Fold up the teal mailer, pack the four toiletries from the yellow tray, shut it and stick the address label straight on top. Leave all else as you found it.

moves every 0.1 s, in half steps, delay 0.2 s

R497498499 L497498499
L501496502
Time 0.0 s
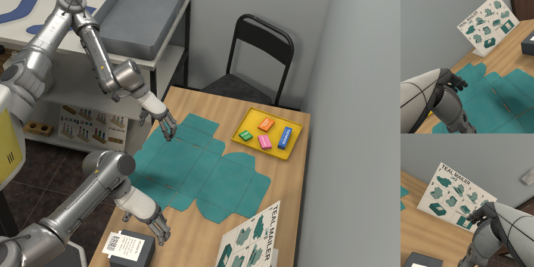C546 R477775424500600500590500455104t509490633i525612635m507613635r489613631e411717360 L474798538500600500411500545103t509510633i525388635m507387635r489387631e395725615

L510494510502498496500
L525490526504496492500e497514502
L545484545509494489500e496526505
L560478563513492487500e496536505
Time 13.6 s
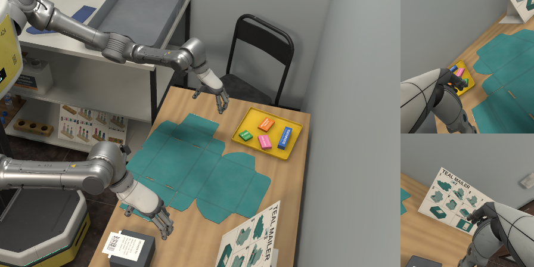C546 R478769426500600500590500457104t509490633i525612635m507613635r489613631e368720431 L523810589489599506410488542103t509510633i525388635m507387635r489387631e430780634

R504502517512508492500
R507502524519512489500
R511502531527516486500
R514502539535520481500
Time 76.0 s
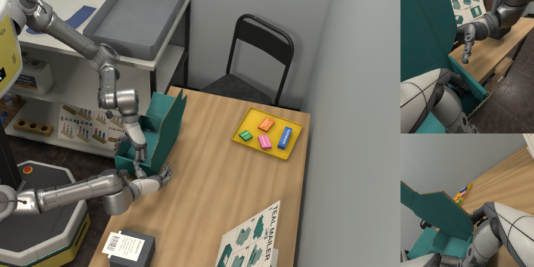C546 R471823518496524597598521499103t509493634i525611635m507611636r488612632e364792453 L446836539458590488424473559082t511498634i526401635m507400635r487404631e414800641

R462474441469512490500t500504501i500496501r500495500 L516436542487498499500t500501500i503498500m500499500r500496500
R462472448467512491500t500499500i500499500m500499500r500499500 L531420549481496494500i495502500r504495499
R462472451467512494500t500502500i500498500m500497500r500499500 L535418551477494491500t500502500i493502500m500498500r505494499
R459470494470508501500t500502499i500497499m500496500r500497500 L543426560474494491500m500498500r505495499
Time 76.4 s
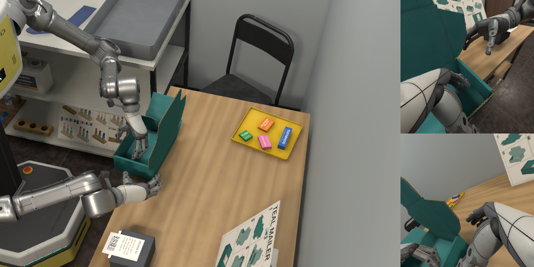C546 R463819501508545589598510486097t509495635i525607636m507609635r488608632e349781436 L448825547459589481423478560084t511499634i532396635m507399635r483402633e414796652

R454464553473504511500m500495500 L551436574471494493500i497500500m500499500r503498499
R453462588474502515500t500502499i500498500r500496500 L556450585466492496500t500503500i499498500m500497500r502497499
R454460596475502517500t500506501i500496501m500497500r500497500 L557458592463492496500t500501500i499499500m500499500r501499500
R457462597476502519500t500501500i500499500m500499500r500501500 L558466596464492498500t499503500i500496500m500496500r500496500
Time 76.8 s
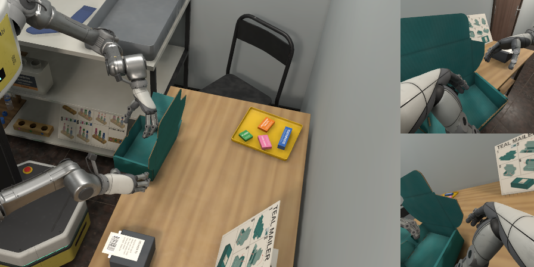C546 R454812507509563577597511479090t510498634i525604635m507604635r489605632e344780434 L458811561466585460419495559087t510501634i525397635m507397635r488397631e410794668

R460466597475500520500t500503500i500499500r500498500 L558470596466494499500t500501500i500499500m500499500r500499500
R478480600475498520500t500509500i500496500m500498500 L556478597470494501500t499504500i500496500m500496500r500496500
R503494604477498523500t500500499i500499500r500499500 L554488601475494502500t500501500i500499500m500499500r500499500
R522508606480498523500t500498500r500499500 L551496603477496506500t499504500i500496500m500496500r500496500
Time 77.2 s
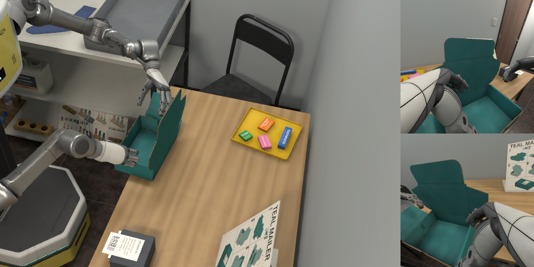C546 R445807526501577564595520475083t511503634i525601636m507603635r489603632e357782440 L471804580469573439417510554093t510504634i525394635m507394635r489394631e401791683

R532516604481498522500t499496500i500501500m500499500r500498500 L550498602477496506500t500501500i500499500m500499500r500499500
R536522599482498520500t500499500m500499500 L549504597477496506500t499504499i500497500m500496500r500495500
R534528593484498518500 L549512593480496506500i500498500
R527540579488498515500e569496584 L551538567478496507500
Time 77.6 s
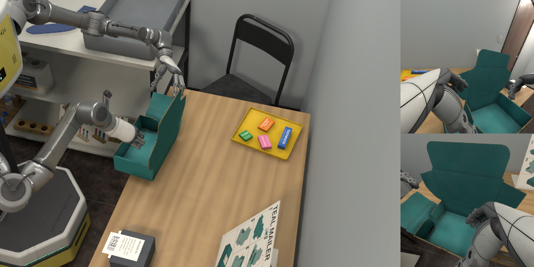C546 R451810548487584552591531472083t511501634i525600636m507601635r489601632e381782459 L482803602469560426415516549100t509507634i525391635m507391636r489391631e397789689

R520554561492498510500e541506567 L550568531478496507500
R514566541e517520549 L547588505480496506500
R508572526 L544590494482496505500
R504566517 L529564493486496505500
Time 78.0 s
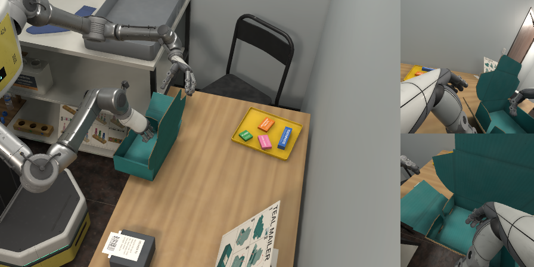C546 R456822562479586546588537471083t511502634i525600636m507600635r489601632e391783474 L493816611468546417412520544103t509509633i525389635m507389636r489388631e401794679

R502554511 L508526494
R501540504499502498500
R498528501
R502520496
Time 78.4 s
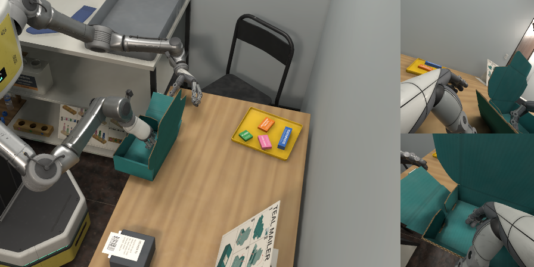C546 R457834565479586546588537470083t511502634i525600636m507600635r489601632e389788479 L497824611469539413411521541103t509509633i525389635m507389636r489388631e405796672

R502522496
R501522497t500502501
Rt501504501r499505500
Rt501505501r498507501
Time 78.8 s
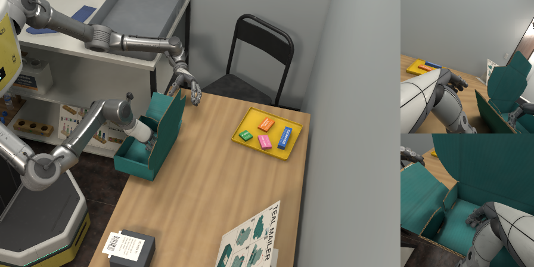C546 R458836565481587545589535469086t510498633i525600636m507600635r490596631e389789479 L497824611469540414411521541103t509509633i525389635m507389636r489388631e405796671

Rm500499500r498505501
Rt500510501i500497500m500498500r498501501
Rt501515501i500494500m500496500r499500501
Rt500514501m500497500 L499498498
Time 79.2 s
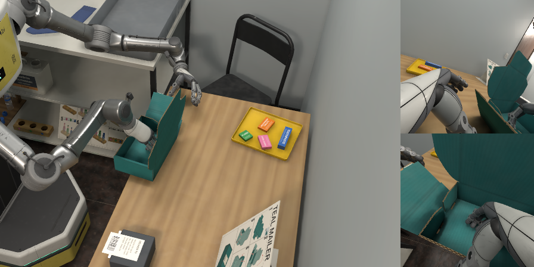C546 R458836565482588545589534469084t510499633i525600636m507598635r490595631e389789480 L497824611469540414411521541103t509509633i525389635m507389636r489388631e405796671

Rt500509501i500499500m500499500 L498498497
Rt500505501i500502500m500501500 L498498497
Rt500503501i500504500m500502500
Rt500502501
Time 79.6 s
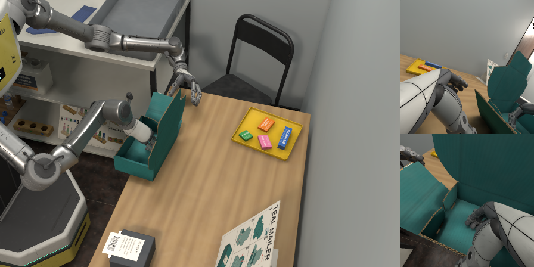C546 R458836565482588545589534469079t511501634i525596636m507596635r490595630e389789480 L496824610469540414411521541103t509509633i525389635m507389636r489388631e405796671

Ri500503500m500502500
Rt500503501r498501501 L496500491
R496514501506498508500t500505501 L487504463502502499500
R497514499507498510500t501511501i500497500m500499500 L480510439503506501500
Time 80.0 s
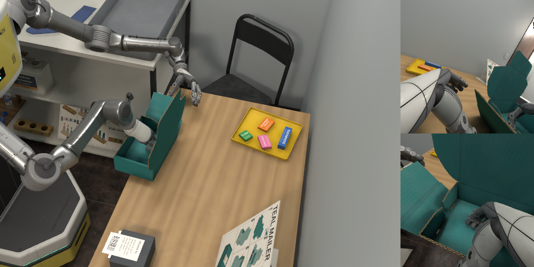C546 R458836565482588545589534469085t510498633i525600636m507597635r490594630e389789480 L497824610469540414411521541103t509509633i525389635m507389636r489388631e405796671

R497514499507500510500t501516501i500494500m500498500 L478516433500508507500
R497512499507500510500t501518501i500494500m500497500 L483520436496508515500
R499512498508500512500t500513501i500498500m500499500 L487520441495508518500
R501512497508500512500t500508501i500502500m500501500 L487514441497510517500
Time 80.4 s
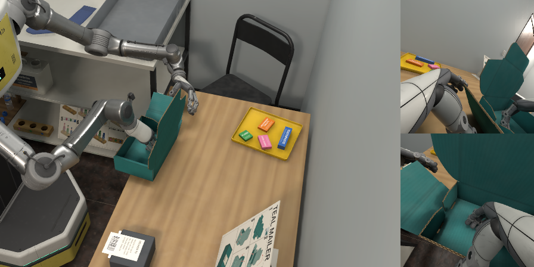C546 R458836565479587545588537470078t511501633i525595636m507596635r490595630e390789480 L492827597463537415413516546103t509509633i525389635m507389636r489388631e405799666

R501512497506500513500t500504501i500504500m500502500 L483506446499512513500
R498510497506500513500t500502500i500504500m500502500 L480498449499512513500
Rt500502501i500503500 L478494457499512513500t500499500
Ri500502500m500503501 L476494461499512513500
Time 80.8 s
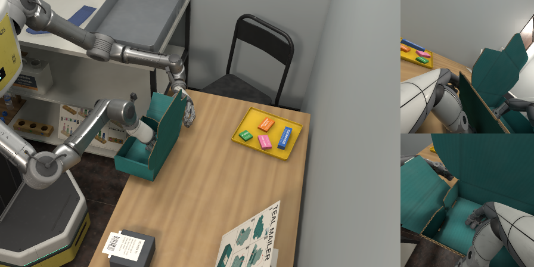C546 R459836565475585547586542470080t510501634i525598636m507596635r490593630e391788480 L489829585452531418415508552103t509510633i525389635m507389636r489388631e409799659

Rt500502501 L474492462499510513500
L474494469498508511500
Rt500509501i500498500m500502500 L483496482
R496512498t501513501i500496500m500501500
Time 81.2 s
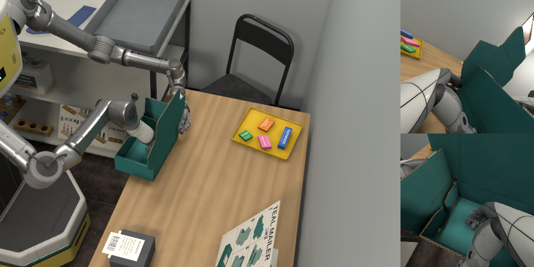C546 R459836565475584547586542471084t510498634i525600636m507595635r490592630e391788480 L484827578443525422419501559103t509509633i525388635m507389636r489388631e410800656

Rt501513501
Rt500510501i500499500
Rt500505500i500502500m500502500 L501498497502500503500i500502501
Rt500504501i500503500 L502490496509498513500t500499500
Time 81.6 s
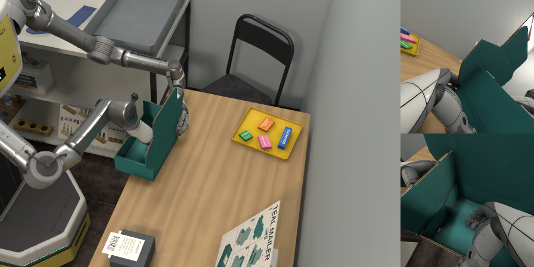C546 R459836565475584547586542471079t510501634i525596636m507596635r490593630e391788480 L483827577443524422419500559103t509509633i525388635m507389635r489388631e410800656

Rt500503501i500503500m500503501 L504482495516494523500t500497501
Rt500503501 L503478493518492526500t501495501e508480526
L502478489515488526500e508480526
Rt500507501i500499500m500502500 L500478483516484523500i500499500e501488523
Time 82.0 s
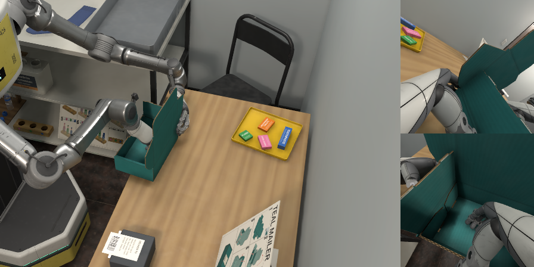C546 R459836565474584547586542471083t510498634i525599636m507595635r490592630e391788480 L484824577441523422419483556103t509509633i525390635m507389635r489388631e411797659

Rt500510501i500498500 L498482475514482520500e495496521
Rt500511501 L489494469505484511500e487508513
Rt500509501 L484508470498486501500e477520506
Rt500506501i500501500 L485518474495486493500
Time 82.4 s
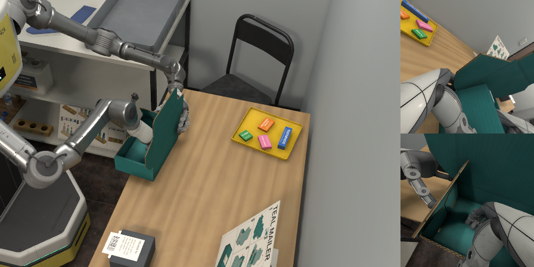C546 R459836565474584547586542471081t510500634i525598636m507596635r490592630e391788480 L484821573447521418417467546102t509508633i525390636m507389635r489388631e410796664

Rt500504501m500502501 L485522479493486490500
Ri500502500 L487524485492490488500
Rt500504501 L489522491494492487500
Rt500506501 L493514493
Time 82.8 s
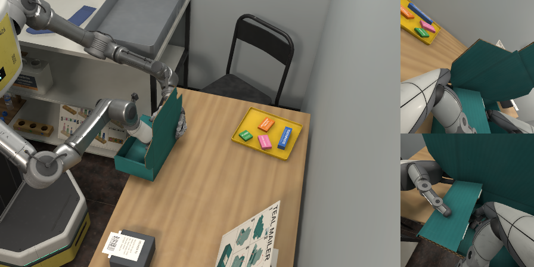C546 R459836565474584547586542471083t510498634i525599636m507595635r490592630e391788480 L482825569455520413412474540101t509507633i525390636m507389635r489388631e404801664

Rt500510501i500498500m500502500
Rt501514501i500496500m500501500 Li500498499
Rt501514501i500496500
Rt500510501i500499500
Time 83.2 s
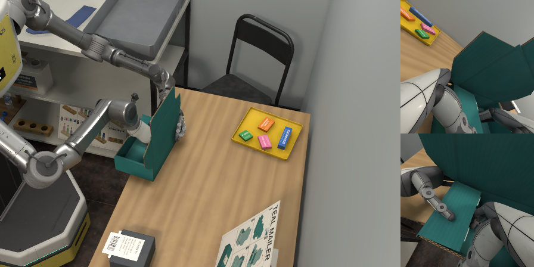C546 R459836565474584547586542471081t510500634i525598636m507596635r490592630e391788480 L481826569457521412411477538101t509506633i525389635m507389635r489388631e402803664

R494508495503502501500t500505501i500502500m500502501
R492498488498504489500t500503501i500503500
R491488480491506477500t500502500i500503500e483508478
R492480481490508471500e482508481 Li500496498
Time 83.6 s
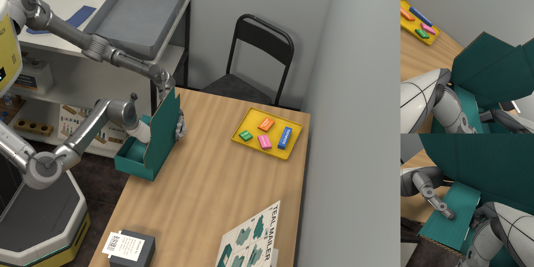C546 R458836564479586546587538469080t511501634i525598636m507597636r489594631e389789479 L482827568457520412411477539100t509507633i525391636m507389635r489388631e402803664

R491476487487510467500t500500499m500502500r500506500e483512490
R492478491487512467500t500499500e484514498 Li500495498
R494486495491508477500e489512502
R496494498496502491500 Li501494497
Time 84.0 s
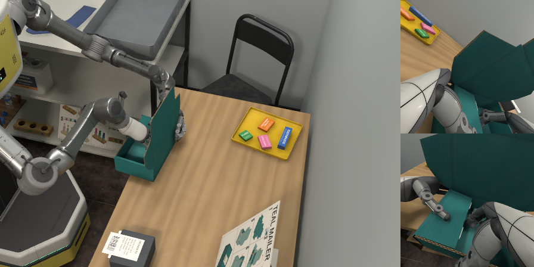C546 R458832561503592539590514460081t511502634i525599636m507599636r489599632e386791476 L481827568457521412411477538100t509507633i525390636m507389635r489388631e402803664

R497498499 Li501493497
R499498498500500500500 Li501492497
Li500493497
R497498499 L497498499500500500500i500493497
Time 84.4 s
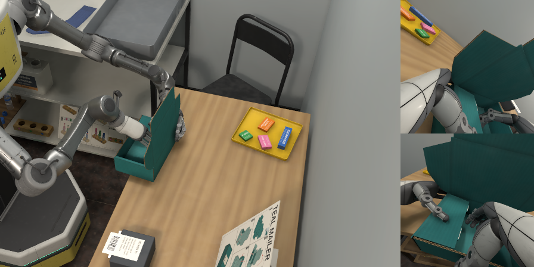C546 R458831561507593537591509459082t511502634i525599636m507599636r489601631e385792477 L481827568457520412411477538102t509506633i525387635m507389635r489388631e402803664

R497498499 Li500495497
Li500495497
R498496497501502497500 L497500499i501495497
R497494495499502496500 L497502499
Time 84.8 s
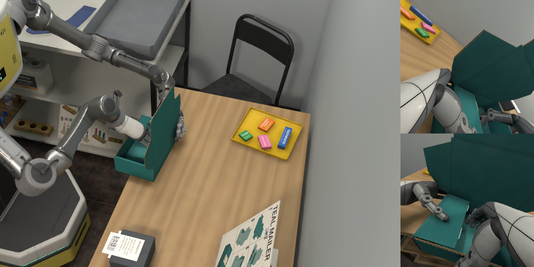C546 R458831561507593537591510459082t511502634i525599636m507599636r489601631e385792477 L481827568457520412411476538103t509506633i525385634m507389635r489388631e402803664

R495494496498502494500 L497502499499502496500
R496492498493504486500
R494488499488504475500 L497500499499500498500
R491484501486502469500 Li500496498
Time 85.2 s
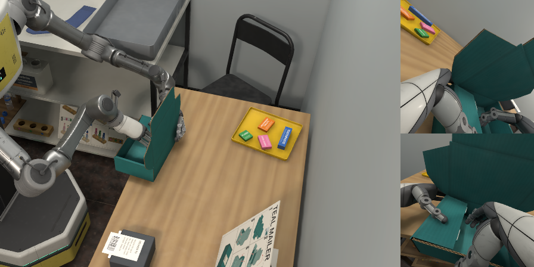C546 R458830560514593535590503456082t511502634i525599636m507599636r489601631e384793477 L481827568456521412411477539103t509506633i525384634m507389635r489388631e402803664

R489482502485498467500e494506502
R492484506486492469500e498500497 Lt500499500
R493486507487486470500e498496489
R495490511491478480500e498488479 Li500497498
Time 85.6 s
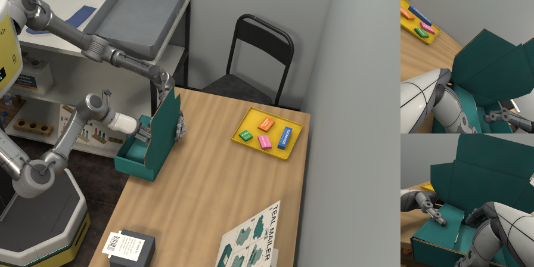C546 R458826560535590525588477459082t511502634i525599636m507599636r489601631e383795477 L481827568456520412411477539103t509506633i525384634m507389635r489388631e402803664

R499494513496468491500e501478470 Li500497498
R505500514500464500500e507468464 Li500496498
R506502513502464506500e511464466
R508506509504470517500e518458473
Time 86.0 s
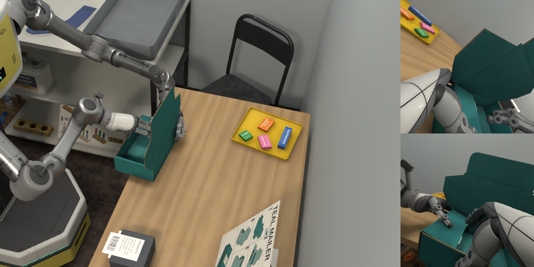C546 R458825563538588529592467479082t511502634i525599636m507599636r489601631e383791471 L481827568456520412411477539103t509506633i525385634m507389635r489388631e402803664

R508510504505478525500e525452480
R508510504505484533500
R508512502505488535500
R506512501502488535500 Lt500503501
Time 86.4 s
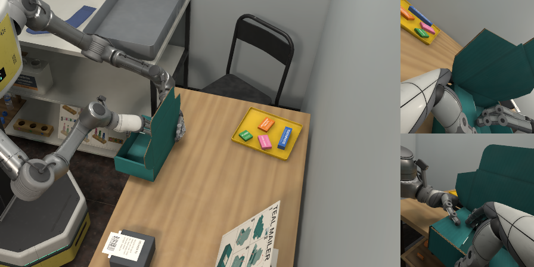C546 R459828565517592536599484495082t511502634i525599636m507599636r489601631e388781467 L481827568457520412411478539102t509505633i525385634m507389635r489388631e402803664

R501512502501488533500m499501500 L499496498500500500500
R499508503500492522500 L504488499505510507500t500503500
L510480500509520513500
R497500499499500503500i500498500 L514482507508528509500i500499500
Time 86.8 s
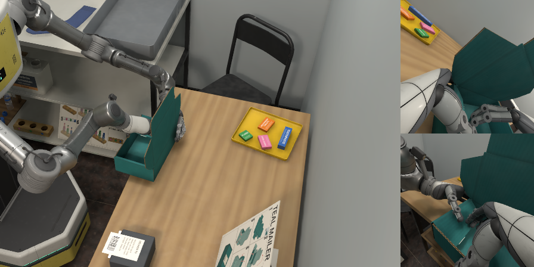C546 R459830566494592538600506503083t511501634i525601636m506600636r489601631e394772468 L481827568454520414412475541103t509508634i525385634m507389635r489388631e404802663

L515490514504532502500i500502501
Rt500501500 L514494517502534496500i500503501
L513496515501534494500i500504501
L510500515498532489500
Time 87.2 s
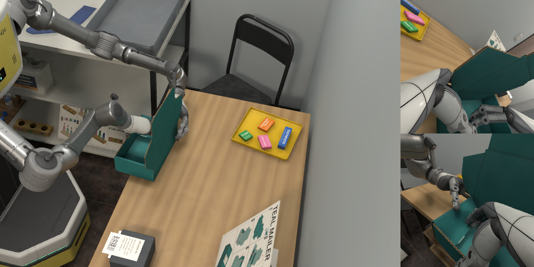C546 R459830566493592538600507503083t511501634i525600635m506600636r489601631e395771468 L484825572435521427424471559103t509509633i525387634m507389635r489388631e416793655

Ri500498500 L507504514492528484500
L502508513487516477500
R497500499498498501500 L496514508482504474500
R495506503495496511500 L493518507479498473500
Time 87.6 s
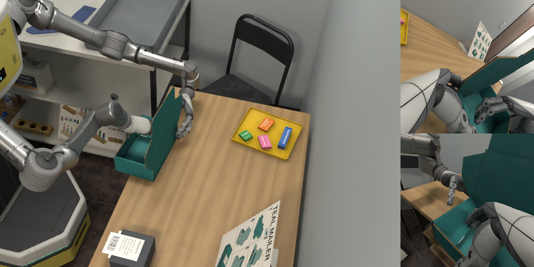C546 R459830566493592538600507503082t511502634i525600635m506600636r489601631e395771468 L486826575425525439434483573103t509509633i525389635m507389635r489388631e425785644

R491514508491496518500 L492516503477494477500
R491518511489496522500i501499500e536464531 L491518497473490485500
R492518513487496521500 L488518493471488493500
R495516513488496518500 L490508492481490496500
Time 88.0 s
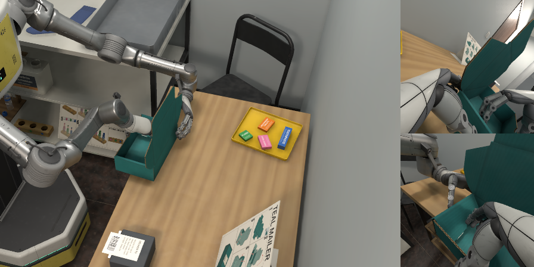C546 R458833567482593532598517504081t511502634i525599635m506600636r489601631e399767472 L485830576432526431430507571103t509509633i525389635m507389635r489388631e423789643

R495514518490496514500i500501500
R500506517 L493498493
R502500518498498501500 L492498488500500500500t500497501
R505496518501496497500i501502500 L493496486t501496501
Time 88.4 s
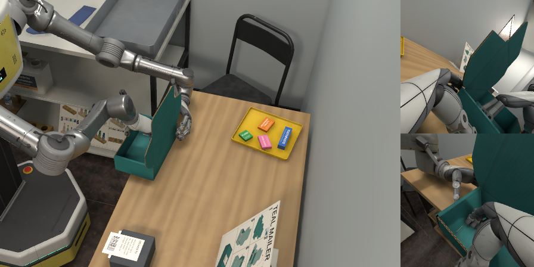C546 R457836570473593525596527505082t511502634i524599635m506600636r489601631e404763479 L485832575435521427428514568103t509511633i525389635m507389635r489388631e421792641

R506494520 L493496486502502499500
R506494520502498496500i503504500 L493496486t501494502
R507492522i504506500 L492498484t501491503
R507494524505496497500i504509500 L490498482500498500500t502488504
